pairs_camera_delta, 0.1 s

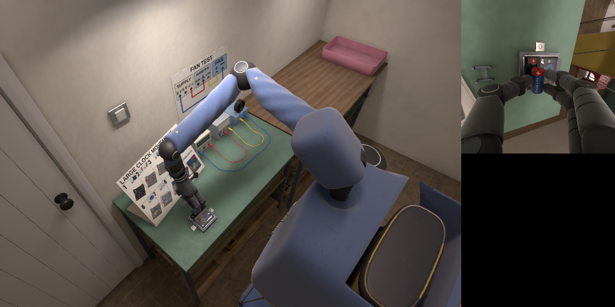R -162 253 1306, 29 79 54, 71 20 -68, 19, tips 0 -22 176, 15 20 178, -15 20 178. Base. Camera 1233, -1 -65 -76

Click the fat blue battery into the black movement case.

position x=+0 y=+2 z=+3 rotation rx=-0.1 ry=+1.0 rz=+0.4 grip=-15 thumb thumb_x=+0 thumb_y=+7 thumb_z=-2 index index_x=+0 index_y=-4 index_z=-1 middle middle_x=+0 middle_y=-6 middle_z=-2 | base forward=+0 left=+0 turn_left=+0.0
